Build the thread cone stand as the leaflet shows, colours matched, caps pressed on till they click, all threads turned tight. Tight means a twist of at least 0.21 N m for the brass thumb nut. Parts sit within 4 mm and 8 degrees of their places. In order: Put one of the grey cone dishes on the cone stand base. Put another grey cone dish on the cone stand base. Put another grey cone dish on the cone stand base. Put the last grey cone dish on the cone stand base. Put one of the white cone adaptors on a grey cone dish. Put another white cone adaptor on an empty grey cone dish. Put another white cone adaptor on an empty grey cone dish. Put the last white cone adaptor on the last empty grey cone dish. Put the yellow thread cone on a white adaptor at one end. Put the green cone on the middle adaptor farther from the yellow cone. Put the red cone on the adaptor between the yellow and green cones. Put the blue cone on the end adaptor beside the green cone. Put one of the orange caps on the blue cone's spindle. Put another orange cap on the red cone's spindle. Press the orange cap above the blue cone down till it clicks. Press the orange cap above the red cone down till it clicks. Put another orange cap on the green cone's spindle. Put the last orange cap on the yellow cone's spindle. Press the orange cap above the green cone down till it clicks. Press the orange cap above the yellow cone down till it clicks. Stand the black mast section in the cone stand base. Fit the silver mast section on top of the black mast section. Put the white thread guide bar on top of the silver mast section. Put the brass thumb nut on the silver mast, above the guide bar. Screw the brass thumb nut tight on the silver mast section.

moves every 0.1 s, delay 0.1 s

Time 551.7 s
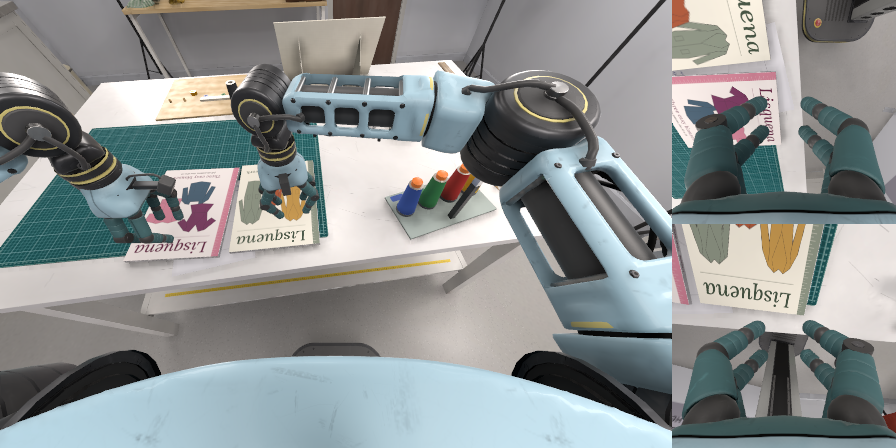C558 R479596324499600500597501524038t519473631i519527631m481527631r481473631e556539305 L420591306499600500501500400034t519525631i519475631m481475631r481525631e379548246 E500557

B480563483
B480564483
B479565482
B479565482
B479566482
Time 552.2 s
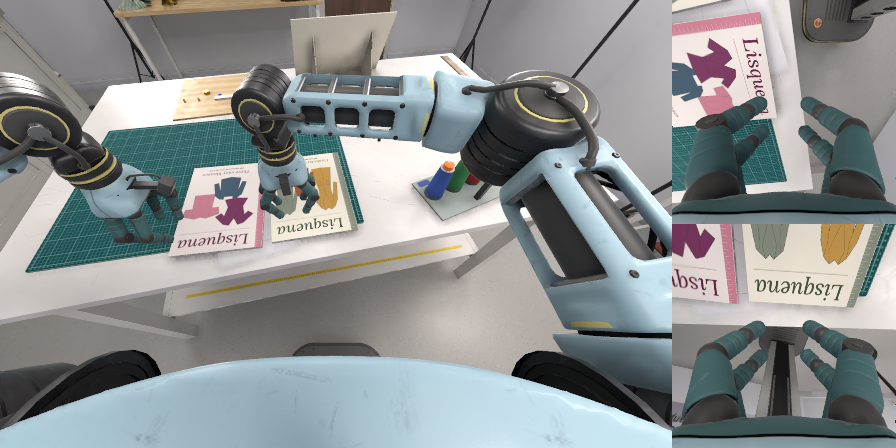C558 R479596324499600500597501524038t519473631i519527631m481527631r481473631e556539306 L420591306499600500501500400034t519525631i519475631m481475631r481525631e379548246 E500557

B479567482
B479568482
B478568482
B478568482
B478567481
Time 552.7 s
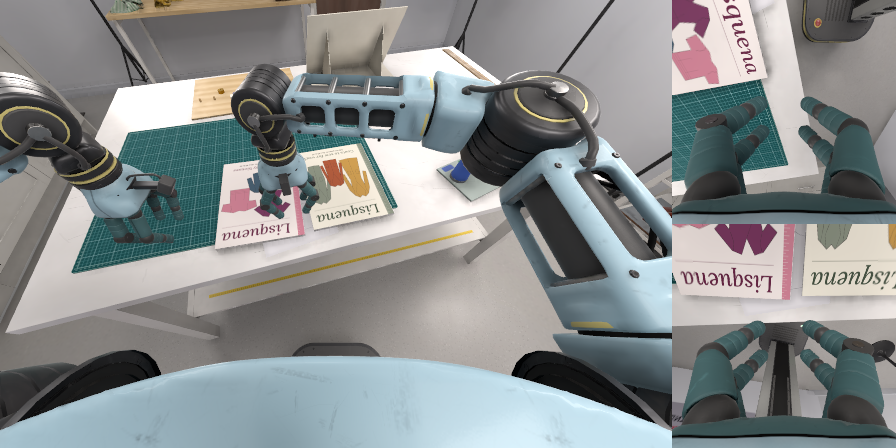C558 R479596324499600500597501524038t519473631i519527631m481527631r481473631e556539306 L420591306499600500501500400034t519525631i519475631m481475631r481525631e379548246 E500557

B479567481
B479568482
B479568482
B478567482
B479566482
